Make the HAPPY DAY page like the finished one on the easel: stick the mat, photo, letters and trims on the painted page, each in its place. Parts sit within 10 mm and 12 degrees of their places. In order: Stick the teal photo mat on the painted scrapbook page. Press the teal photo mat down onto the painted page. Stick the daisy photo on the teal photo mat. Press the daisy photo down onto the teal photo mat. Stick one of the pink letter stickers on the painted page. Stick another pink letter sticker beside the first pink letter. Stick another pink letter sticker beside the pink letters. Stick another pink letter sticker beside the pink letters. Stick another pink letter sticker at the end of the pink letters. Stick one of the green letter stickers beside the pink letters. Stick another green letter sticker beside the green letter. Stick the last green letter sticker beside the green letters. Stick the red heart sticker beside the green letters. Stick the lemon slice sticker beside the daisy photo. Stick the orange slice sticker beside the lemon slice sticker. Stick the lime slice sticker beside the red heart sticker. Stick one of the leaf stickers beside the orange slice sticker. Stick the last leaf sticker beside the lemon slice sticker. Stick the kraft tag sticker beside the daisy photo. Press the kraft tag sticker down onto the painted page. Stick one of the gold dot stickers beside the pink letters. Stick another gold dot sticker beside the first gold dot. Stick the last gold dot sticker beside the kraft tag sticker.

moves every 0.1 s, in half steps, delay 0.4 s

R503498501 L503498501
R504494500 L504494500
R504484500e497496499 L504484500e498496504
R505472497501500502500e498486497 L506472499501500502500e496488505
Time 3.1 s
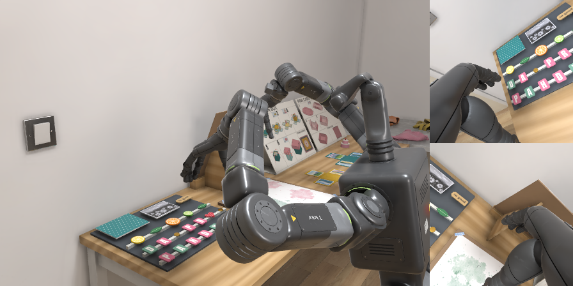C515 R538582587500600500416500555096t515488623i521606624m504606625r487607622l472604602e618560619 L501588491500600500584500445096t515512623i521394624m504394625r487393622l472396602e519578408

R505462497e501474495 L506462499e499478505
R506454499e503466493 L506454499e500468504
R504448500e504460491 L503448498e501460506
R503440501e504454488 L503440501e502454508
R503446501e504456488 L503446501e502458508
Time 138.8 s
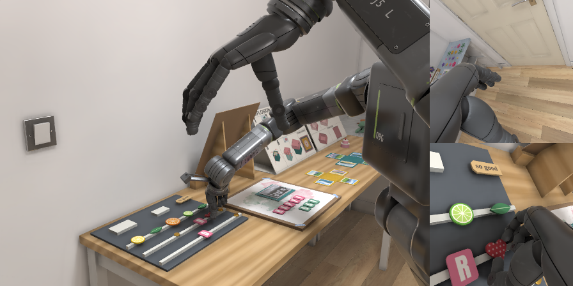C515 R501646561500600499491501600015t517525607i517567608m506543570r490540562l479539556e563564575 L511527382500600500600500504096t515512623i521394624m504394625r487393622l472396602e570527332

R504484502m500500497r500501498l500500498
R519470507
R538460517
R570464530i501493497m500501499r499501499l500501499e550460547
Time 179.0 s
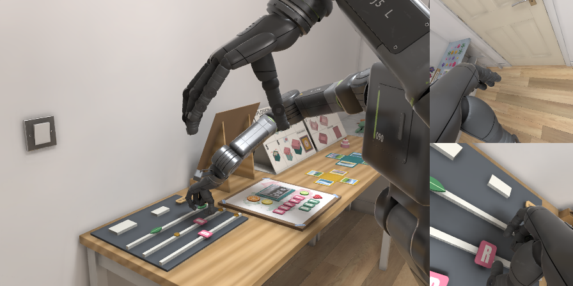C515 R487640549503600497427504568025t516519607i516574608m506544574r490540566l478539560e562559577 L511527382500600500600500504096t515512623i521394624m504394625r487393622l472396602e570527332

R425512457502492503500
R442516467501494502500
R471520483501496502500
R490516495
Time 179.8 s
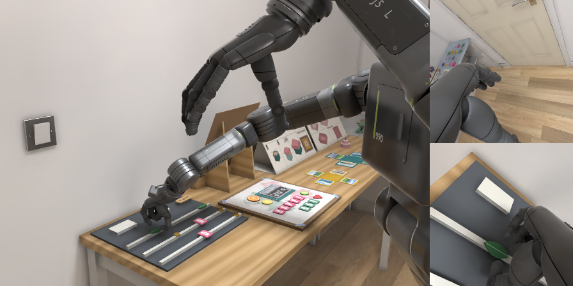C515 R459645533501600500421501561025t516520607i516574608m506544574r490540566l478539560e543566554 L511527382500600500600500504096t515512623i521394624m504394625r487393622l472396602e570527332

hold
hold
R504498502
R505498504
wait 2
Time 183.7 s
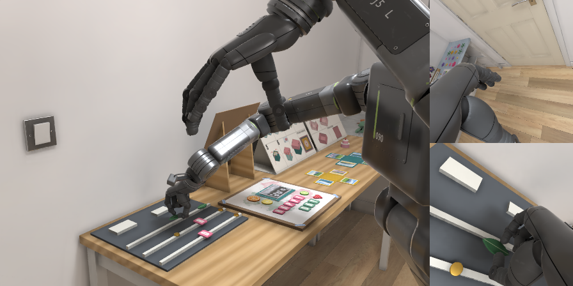C515 R479638545500600500433500574007t518531606i518562609m506545563r490541557l478541552e556560571 L511527382500600500600500504096t515512623i521394624m504394625r487393622l472396602e570527332

R589500581502522499500
R588500582502522499500e564464540
R584500584499522498500
R583502586499520498500
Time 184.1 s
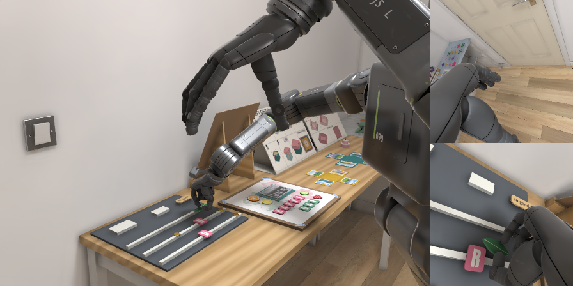C515 R498638559500600499444501583007t518531606i518562609m506545563r490542556l478541551e570557583 L511527382500600500600500504096t515512623i521394624m504394625r487393622l472396602e570527332

R579504588500520500500
R575508585500520500500
R564514574500518500500
R549522557502514499500
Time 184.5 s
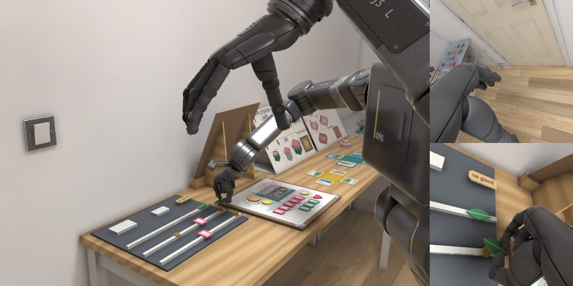C515 R514638576500600499456501590007t518531606i518562609m506545563r490542556l478541551e583549590 L511527382500600500600500504096t515512623i521394624m504394625r487393622l472396602e570527332

R526524531502510499500
R510522513500506500500
R501512502
hold
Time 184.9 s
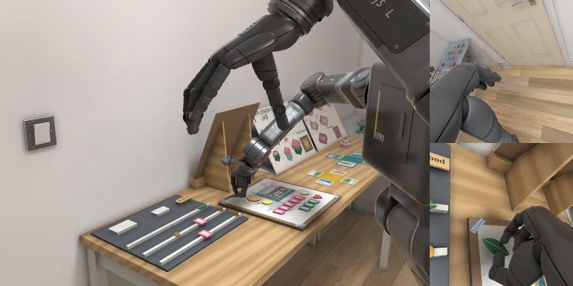C515 R527641591500600499467501594007t518531606i518562609m506545563r490542556l478541551e592544593 L511527382500600500600500504096t515512623i521394624m504394625r487393622l472396602e570527332

hold
R501498497
hold
R502506499500498500500
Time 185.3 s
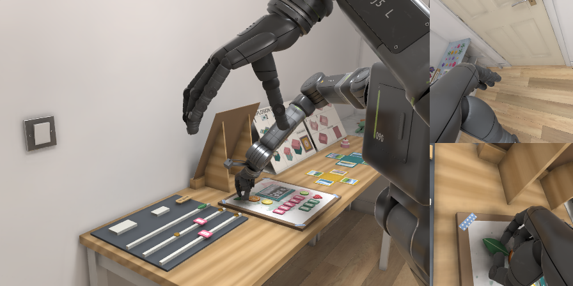C515 R528645593500600499470501595007t518531606i518562609m506545563r490542556l478541551e591545593 L511527382500600500600500504096t515512623i521394624m504394625r487393622l472396602e570527332

R504518500500492500500
R504522500500490500500
R504516500
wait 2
Rt498503498i501492497r500501499
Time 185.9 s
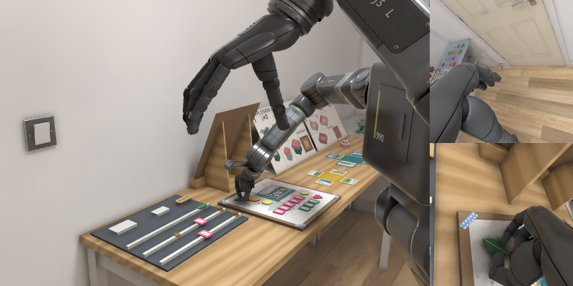C515 R529647593500600499467501594007t518531606i518562609m506545563r490542556l478541551e591546593 L511527382500600500600500504096t515512623i521394624m504394625r487393622l472396602e570527332

hold
hold
Rt499501499i501496498
R502500499t501500500i500499500r500499500
R502492499t500499500i500501500
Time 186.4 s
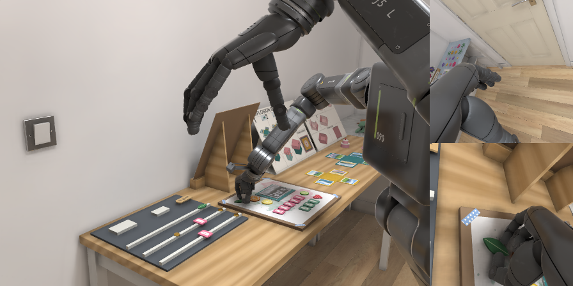C515 R529648593500600500465500594008t518531607i518561608m506545563r490543556l478541551e591546593 L511527382500600500600500504096t515512623i521394624m504394625r487393622l472396602e570527332

R501486495499500498500t500498500i500502500
R503484477488500496500t500497500i500503500
R505488462478500490500t499494501i499507500m500499503r500499502l500499501
R504502467481500493500t499494500i499508500m500499507r500499506l500499503
R501514483491500496500i499506500m500499509r500499505l501497504
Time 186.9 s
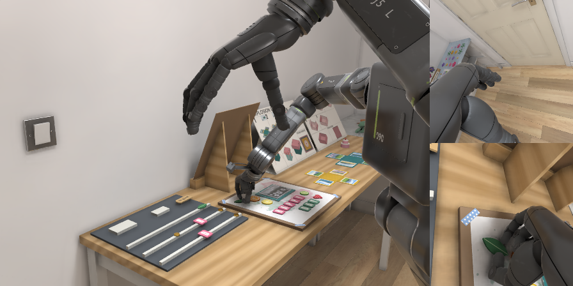C515 R529647592500600499465501594009t518530607i518562608m506545563r490542556l478541551e592546593 L511527382500600500600500504096t515512623i521394624m504394625r487393622l472396602e570527332

R500514496l501499505
R502508499m500500505r500500502
Rr500500502l500501503
R502506499r500500502l500500502
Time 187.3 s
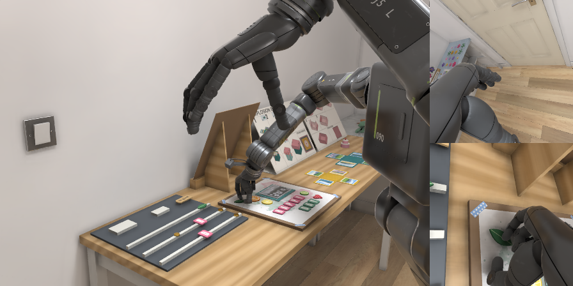C515 R530647587504599489466512593018t517523607i517569607m506543569r490541560l478540554e592545593 L511527382500600500600500504096t515512623i521394624m504394625r487393622l472396602e570527332

R502496499499496498500i499503502r500500502l500500502
R498482497500490500500r500500502
R483466492501484502500r500500502
R465456484504478502500i500499500r500500502
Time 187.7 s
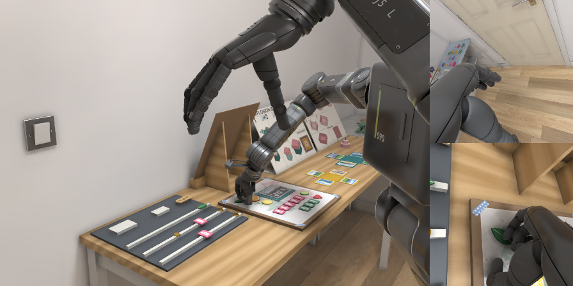C515 R530647587504599489466512593019t517523607i517569606m506543574r490541563l478539558e592545593 L511527382500600500600500504096t515512623i521394624m504394625r487393622l472396602e570527332

R439464474505472504500
R418478466506468506500
R406492466506466506500e451524485
R401496472508466505500
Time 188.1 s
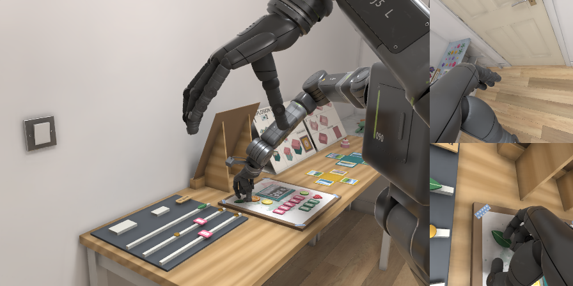C515 R527642585505599490457511589020t517523607i517572608m506543574r490541565l478539559e593543594 L511527382500600500600500505096t515512623i521394624m504394625r487393622l472396602e570527332

R401500480508466505500
R407506486505466504500
R429516494505470504500
R454524498505478504500
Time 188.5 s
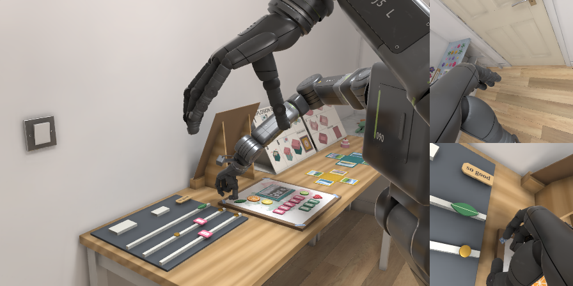C515 R509639579503600495437506578019t517523607i517570608m506543574r490541566l478539559e584548591 L511527382500600500600500504096t515512623i521394624m504394625r487393622l472396602e570527332

R479524501502486503500
R493518500501492502500
R501508502
hold
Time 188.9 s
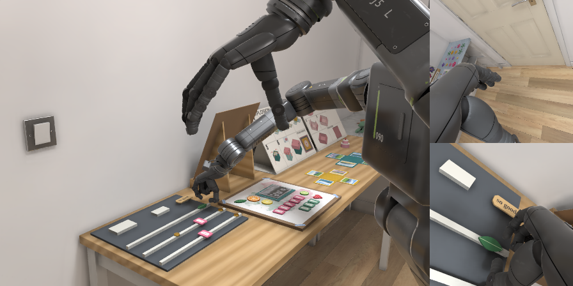C515 R494642578502600499423502564019t517523607i517570608m506543574r490541566l478539559e576553587 L511527382500600500600500504096t515512623i521394624m504394625r487393622l472396602e570527332

hold
hold
R502498499
hold
